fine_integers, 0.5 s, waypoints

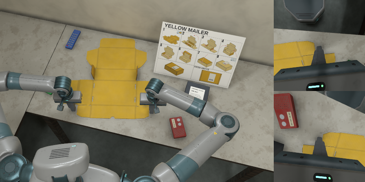R 537 -211 12, 0 0 -100, -14 99 0, 0. L 479 198 12, 1 0 -100, -15 99 0, 0. Base. Camera -73 -227 1396, 46 7 -89, 17 -99 1
53732,-21051,1205,-2171,31302,10,0,47876,19760,1211,-2343,31259,66,0,0,0,0

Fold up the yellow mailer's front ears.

53318,-20427,1813,-2285,31336,34,43,47571,18255,1824,-2304,31302,23,0,-20,-22,-4
